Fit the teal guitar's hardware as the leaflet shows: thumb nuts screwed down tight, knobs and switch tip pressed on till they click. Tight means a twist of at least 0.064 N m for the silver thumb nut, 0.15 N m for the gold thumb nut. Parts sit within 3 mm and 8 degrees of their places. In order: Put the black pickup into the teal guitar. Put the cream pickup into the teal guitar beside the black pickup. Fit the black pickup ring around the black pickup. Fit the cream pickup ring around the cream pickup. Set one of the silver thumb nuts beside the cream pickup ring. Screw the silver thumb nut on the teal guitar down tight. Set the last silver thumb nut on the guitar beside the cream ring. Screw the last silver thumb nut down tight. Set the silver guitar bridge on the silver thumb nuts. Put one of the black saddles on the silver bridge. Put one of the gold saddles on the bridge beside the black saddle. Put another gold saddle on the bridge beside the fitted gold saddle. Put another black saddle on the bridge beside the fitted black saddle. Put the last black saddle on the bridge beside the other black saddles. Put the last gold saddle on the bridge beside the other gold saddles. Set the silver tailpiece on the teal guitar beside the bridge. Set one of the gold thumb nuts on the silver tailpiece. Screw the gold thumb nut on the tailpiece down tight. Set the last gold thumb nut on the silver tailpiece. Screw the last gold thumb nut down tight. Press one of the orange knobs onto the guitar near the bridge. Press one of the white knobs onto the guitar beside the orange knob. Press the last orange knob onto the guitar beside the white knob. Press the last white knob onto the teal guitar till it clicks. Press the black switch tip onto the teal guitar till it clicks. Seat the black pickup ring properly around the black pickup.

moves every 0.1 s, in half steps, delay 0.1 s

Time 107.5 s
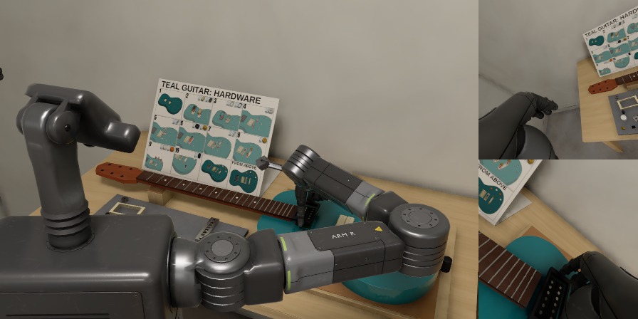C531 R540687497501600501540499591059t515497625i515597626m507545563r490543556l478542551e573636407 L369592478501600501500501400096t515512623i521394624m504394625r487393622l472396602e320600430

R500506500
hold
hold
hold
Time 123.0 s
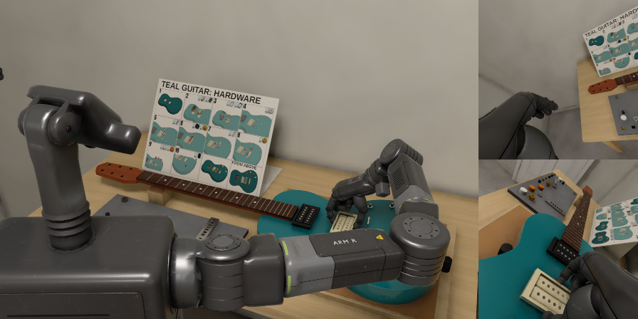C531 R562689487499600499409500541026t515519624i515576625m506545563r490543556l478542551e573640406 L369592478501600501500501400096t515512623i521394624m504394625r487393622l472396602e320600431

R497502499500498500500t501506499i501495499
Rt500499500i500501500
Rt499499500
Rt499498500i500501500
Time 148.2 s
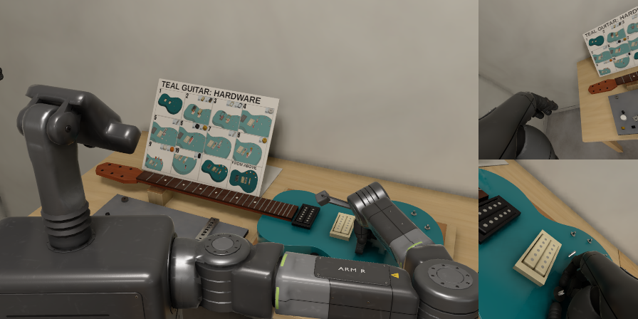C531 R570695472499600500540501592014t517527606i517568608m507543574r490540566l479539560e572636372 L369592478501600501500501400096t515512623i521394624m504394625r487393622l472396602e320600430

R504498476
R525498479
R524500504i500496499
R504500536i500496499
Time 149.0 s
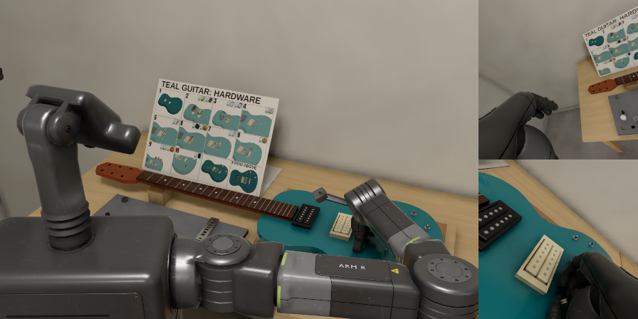C531 R568695475499600500540501592015t517525607i517567608m507543574r490540566l479539560e573635375 L370592478501600501500501400096t515512623i521394624m504394625r487393622l472396602e320600430

R518498455
R532502464
R525500501
R504500536
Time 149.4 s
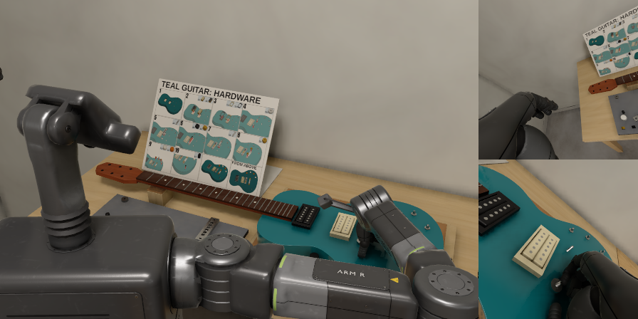C531 R572695468499600500540501592015t517526606i517569608m507543574r490540566l479539560e571635369 L369592478501600501500501400096t515512623i521394624m504394625r487393622l472396602e320600430

R478498546
R467498532
R472498498
R491498469t501502499
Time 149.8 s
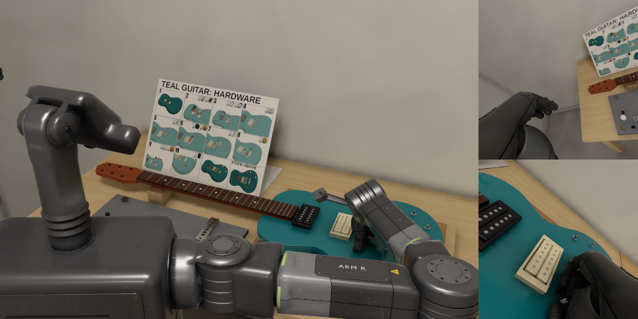C531 R569695475499600500540501592015t517525607i517567608m507543574r490540566l479539560e573636375 L370591478501600501500501400096t515512623i521394624m504394625r487393622l472396602e320600431

R517498454
R533502462
R527502500
R504500536
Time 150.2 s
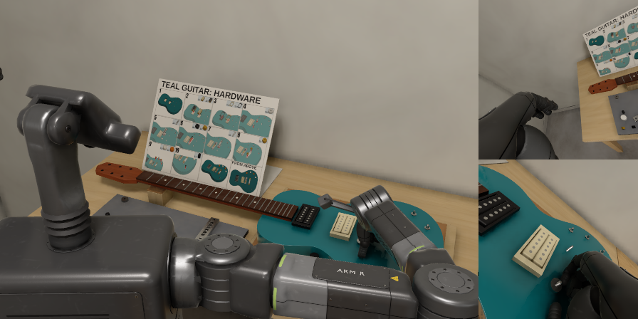C531 R572695468499600500540501592014t517527606i517569608m507543574r490540566l479539560e571634369 L369592478501600501500501400096t515512623i521394624m504394625r487393622l472396602e320600430

R477498549i500499500
R465498533
R470498499e500508496
R493498468i500501500
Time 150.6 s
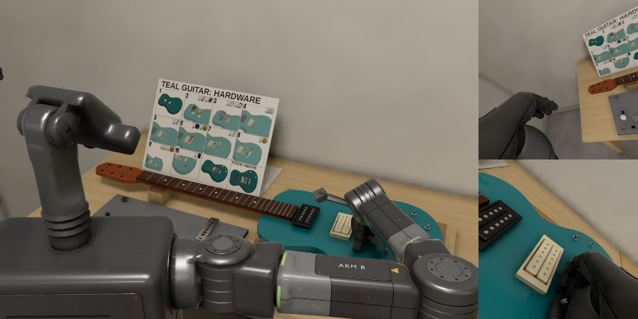C531 R569695474499600500540501592015t517525607i517567608m507543574r490540566l479539560e573635375 L370591478501600501500501400096t515512623i521394624m504394625r487393622l472396602e320600431

R518498455
R533502464
R525500501
R504500536i500497499
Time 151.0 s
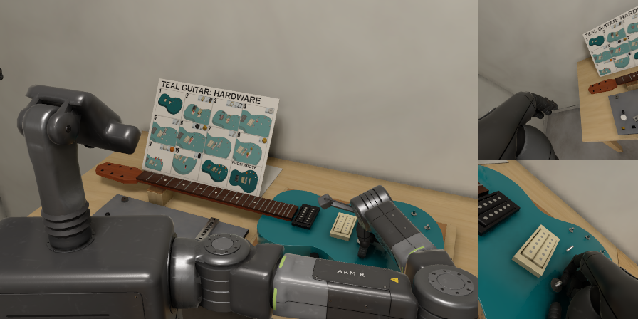C531 R572695468499600500540501592014t517527606i517569608m507543574r490540566l479539560e571635369 L369592478501600501500501400096t515512623i521394624m504394625r487393622l472396602e320600430

R476498547i500499500
R467498532
R472498498
R493498468
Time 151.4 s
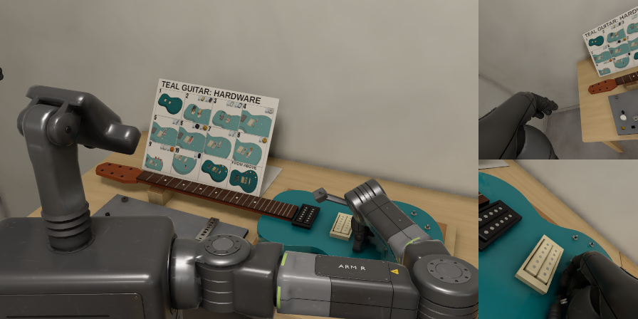C531 R569695475499600500540501592015t517525607i517568608m507543574r490540566l479539560e573636375 L370591478501600501500501400096t515512623i521394624m504394625r487393622l472396602e320600431

R517498454
R531502463
R525500501
R504500536
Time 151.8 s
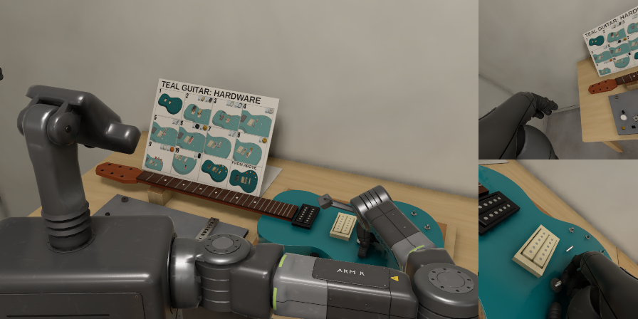C531 R571695469499600500540500592015t517527606i517570608m507544574r490540566l479539560e571634369 L369592478501600501500501400096t515512623i521394624m504394625r487393622l472396602e320600430

R479498548i500499500
R465498533
R470498499e500506496
R493498468e492502466
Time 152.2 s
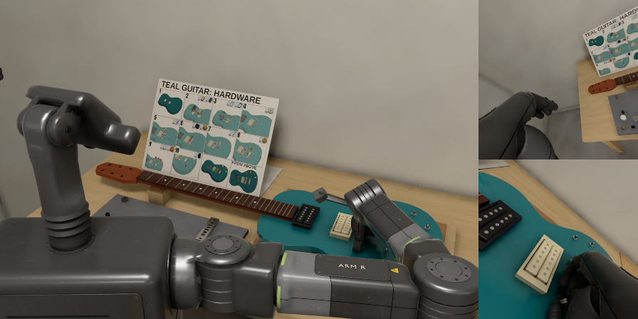C531 R568695475499600500540501592015t517526607i517567608m507543574r490540566l479539560e573635375 L370591478501600501500501400096t515512623i521394624m504394625r487393622l472396602e320600431

R520498455e488498452
R533502462
R525502501
R504500536
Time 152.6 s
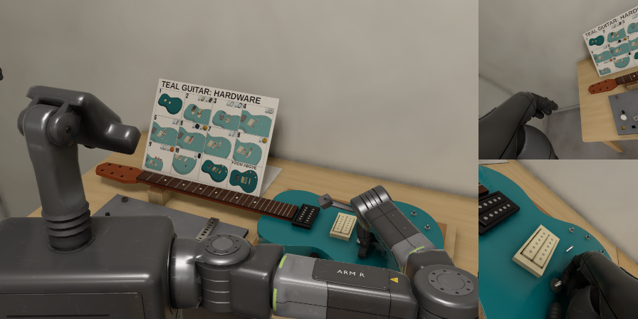C531 R572695468499600500540501592014t517527606i517568608m507543574r490540566l479539560e571635369 L369592478501600501500501400096t515512623i521394624m504394625r487393622l472396602e320600431

R478498546
R467498532
R470498499
R491498469
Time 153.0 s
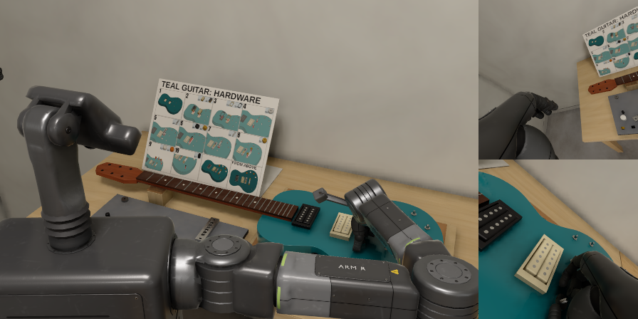C531 R569695474499600499540501592015t517525607i517567608m507543574r490540566l479539560e573636375 L370591478501600501500501400096t515512623i521394624m504394625r487393622l472396602e320600431

R518498455
R533502462
R527502500
R505500533
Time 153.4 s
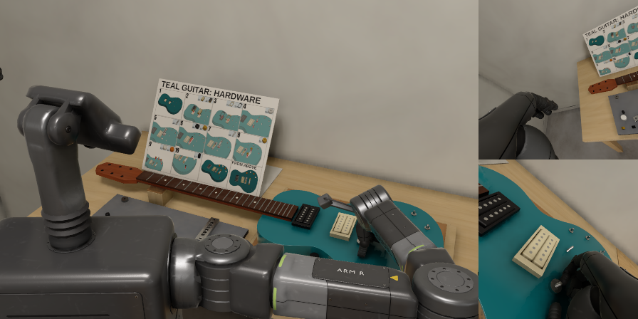C531 R572695468499600500540501592014t517527606i517568608m507543574r490540566l479539560e571634369 L369592478501600501500501400096t515512623i521394624m504394625r487393622l472396602e320600431

R479498548
R466498535
R464498513502500499500
R479498494e499506489
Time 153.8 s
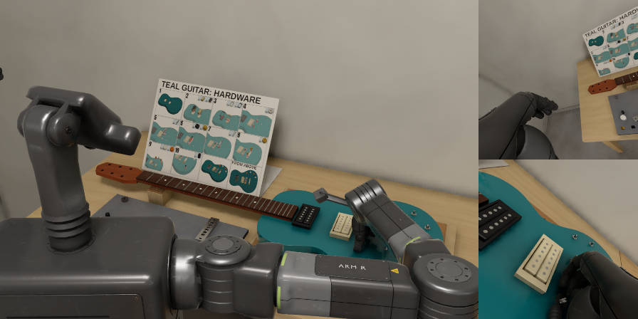C531 R569695475499600500540501592015t516525607i517567608m507543574r490540566l479539560e573635375 L370591477501600501500501400096t515512623i521394624m504394625r487393622l472396602e320600431

R505500482
R523498482
R522500485
hold
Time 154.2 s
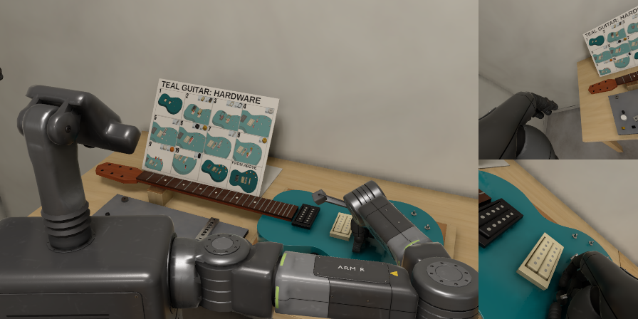C531 R569695473500600500540500592014t517527606i517567608m507544574r490540566l479539560e573636373 L369592478501600501500501400096t515512623i521394624m504394625r487393622l472396602e320600431

hold
hold
R496500502500470500500e498486496
R498500501500442500500e497472495
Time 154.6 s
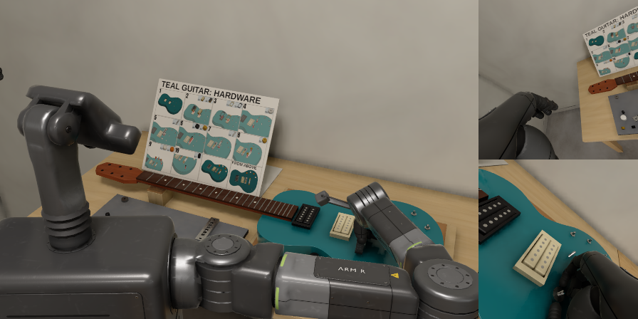C531 R570695472499600500539500592014t517527606i517567608m507543574r490540566l479539560e572635372 L369592478501600501500501400096t515512623i521394624m504394625r487393622l472396602e320600431

R501498502500432500500i500501500
R499498503500452500500
hold
hold
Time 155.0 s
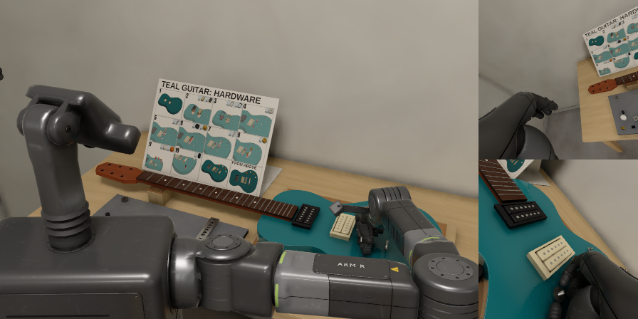C531 R570695472499600499502501600014t517527606i517568607m507543574r490540566l479539560e572632372 L370592478501600501500501400096t515512623i521394624m504394625r487393622l472396602e320600430

hold
Rt500505500i500496500
hold
Ri500495500
Rt500497500i501495500
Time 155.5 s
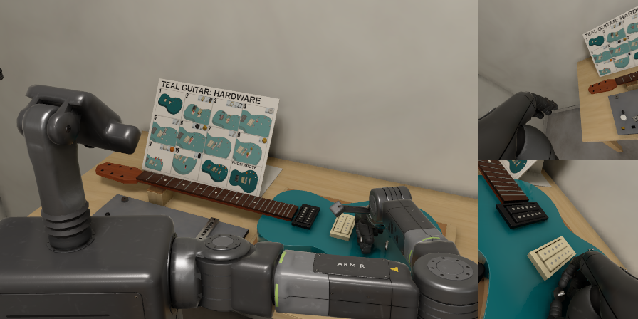C531 R570695472499600499501501600009t517530606i518565607m507543574r490540566l479539560e572632372 L369592478501600501500501400096t515512623i521394624m504394625r487393622l472396602e320600430

Rt500497500i500500501
Rt500502498i500497498m500500499r500500499l500500499
Rt501507497i501494496m500500497r500500497l500500497
Rt501510496i502491495l501500497
Rt501505498i501494497m500500497r500500497
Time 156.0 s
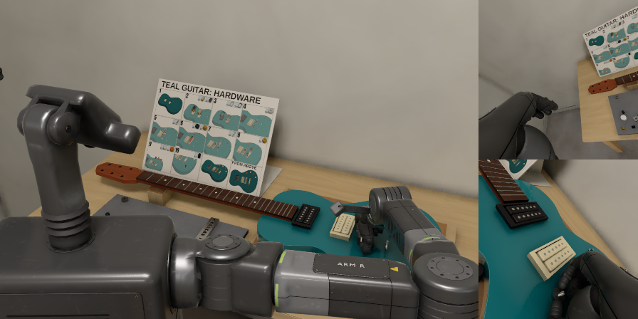C531 R570695472499600499501501600007t517530605i518562607m507543573r490540565l479539558e572632372 L369592478501600501500501400096t515512623i521394624m504394625r487393622l472396602e320600430

Rt501506498i501493497m500500497r500500497l501501497
Ri501492497m500500497
Rt501507498m500500497r500500497l500500498
R500500500500510500500t501508497i502490496m500500497r500501497l500500498
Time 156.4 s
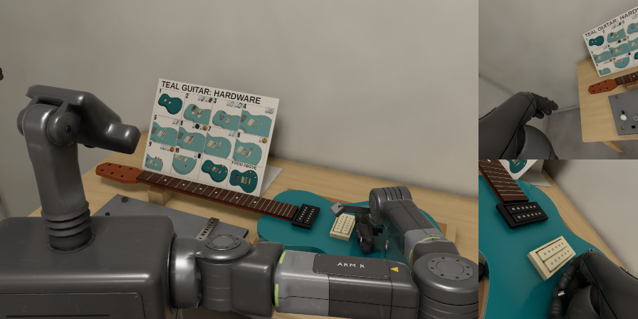C531 R570695472500600499501501600007t517531606i518563607m507544569r490540561l479540555e572632372 L369592478501600501500501400096t515512623i521394624m504394625r487393622l472396602e320600430

R500500500500530500500m500500497l500500498
R499500498500548500500t501509496i502489495m500500497r500501498l500501498
R499500498499554498500m500500497r500501498
R499500498499546498500m500501498l500501499
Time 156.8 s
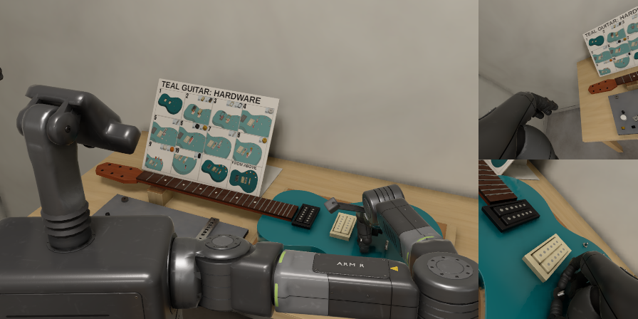C531 R570695472499600500519501598007t517531606i518562608m507544565r490541558l479540552e572631372 L369592478501600501500501400096t515512623i521394624m504394625r487393622l472396602e320600430

R500500500500528500500r500501499l500501499
hold
hold
Rt503509496r499501499l500501500
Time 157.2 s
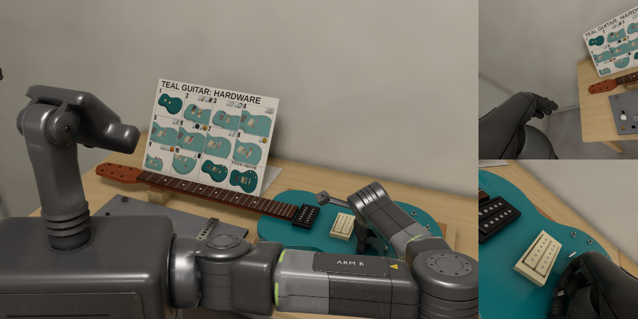C531 R570695472499600500540501592007t516531606i518562608m507544563r490542557l478541551e572631373 L369592478501600501500501400096t515512623i521394624m504394625r487393622l472396602e320600430

R498500501499502498500
R498500501499518498500
R499500498500540500500
R497500499500552500500
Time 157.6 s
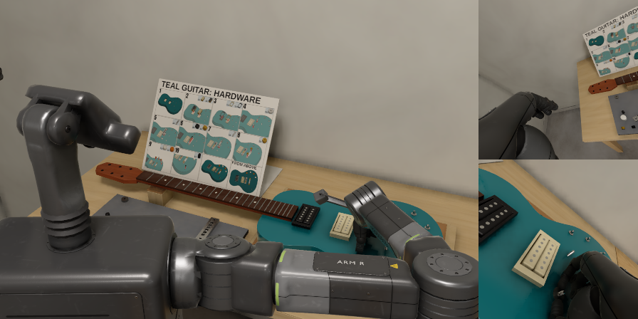C531 R570695472500600499544501590007t516532606i518562608m507544563r490543556l478542551e572631374 L369592478501600501500501400096t515512623i521394624m504394625r487393622l472396602e320600430

R496500502500554500500
R496500502500538500500
hold
R498500501
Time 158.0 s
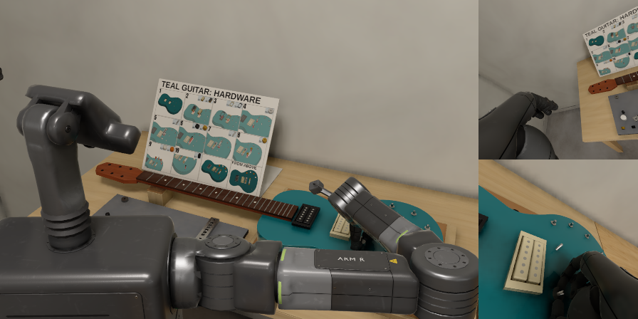C531 R570695472499600500571500570006t515532606i518562608m507544563r490543556l478542551e573633378 L369592478501600501500501400096t515512623i521394624m504394625r487393622l472396602e320600430

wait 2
Rt503505498i501494497
Rt500501500i500499500
Rt500499500i500501500
Rt500498500i500502500
Rt500497501i500502500
Rt500496501i500503500
Rt501494500i499506500m500499504r500499502l500499501
Rt502496499i499507500m500499507r500498506l501498505
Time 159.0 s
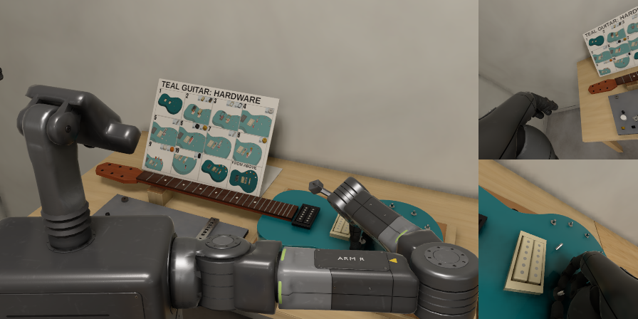C531 R570695472499600500572501570010t514529607i518564608m507544563r490543556l478542551e574633379 L369592478501600501500501400096t515512623i521394624m504394625r487393622l472396602e320600430

Ri499506500m500499507r500499505l500499503
Ri499503500m500500506l501498505
R498496501m500500504r500500502l500500503
R498494501r500500502l500500502
